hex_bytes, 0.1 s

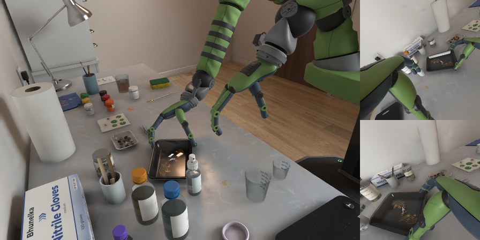R -55 443 632, -2 66 -75, -100 1 4, 111, tips 15 -25 142, 23 103 144, 6 99 144. L 131 310 522, 1 100 1, 93 -1 38, 118, tips 15 27 141, 23 -111 144, 6 -111 144. Camera 464, -4 49 87, 100 8 0

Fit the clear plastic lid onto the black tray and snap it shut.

8127D38167557FB892320800800800800800800800800800800800800800800800000800800800800800800800800800
